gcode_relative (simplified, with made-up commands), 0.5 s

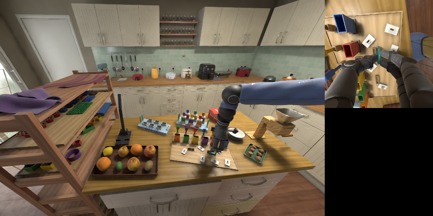R 586 -389 88, -1 -1 -100, -93 37 1, 3, tips 0 -13 177, 15 14 178, -15 13 178. Base. Head -5 30. Camera 145 -16 641, 86 -8 -50, -9 -100 0

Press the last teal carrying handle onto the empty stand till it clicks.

G91 G1 X1.5 Y1.4 Z14.0 A0.0 B0.0 C0.0 S0.0
M100 (thumb) 0.0 1.4 -0.9
M100 (index) 0.0 -0.9 -0.5
M100 (middle) 0.0 -2.5 -1.1
